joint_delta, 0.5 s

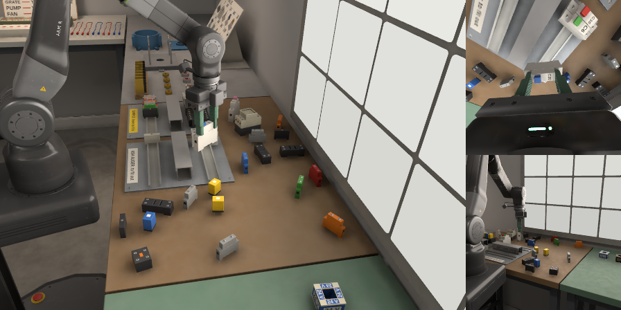R joints 0 30 98 0 52 64, 484 -66 987, 0 0 -100, 90 44 0, 44. Torso joints 493. Base. Camera 135 -936 1494, 37 76 -54, 90 -43 3

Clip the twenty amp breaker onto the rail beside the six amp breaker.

R404551472502477954490 B500500500
